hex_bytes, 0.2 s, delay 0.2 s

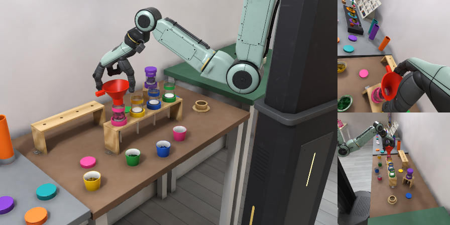R -170 487 1103, 6 100 5, -99 5 13, 84, tips 20 6 149, 31 110 150, 8 108 149, -13 49 75. Camera 733, 1 47 89, 100 -2 0

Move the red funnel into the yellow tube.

6A57177D07CC83B7FC66780080080080080080080080080080080D7F4
